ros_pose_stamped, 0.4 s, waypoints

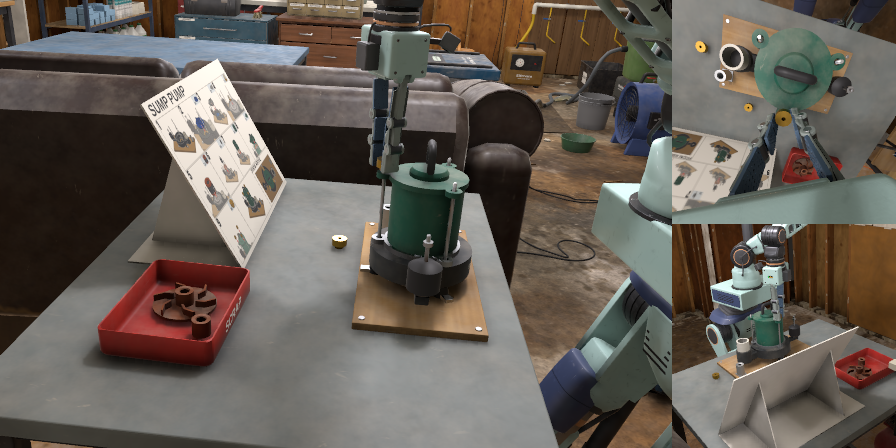R 402 -187 198, 0 0 -100, -32 95 0, 25. Base. Camera 572 711 481, -10 -91 -40, -99 9 5
pose: {position: {x: 0.4024, y: -0.1871, z: 0.1976}, orientation: {x: 0.164, y: -0.987, z: 0.001, w: 0.000}}
gripper: {position: 0.0249}
base: {forward: 0.0000, left: 0.0000, turn_left: 0.000}

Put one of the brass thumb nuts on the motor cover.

pose: {position: {x: 0.4045, y: -0.1879, z: 0.1986}, orientation: {x: 0.006, y: -1.000, z: 0.004, w: -0.003}}
gripper: {position: 0.0399}
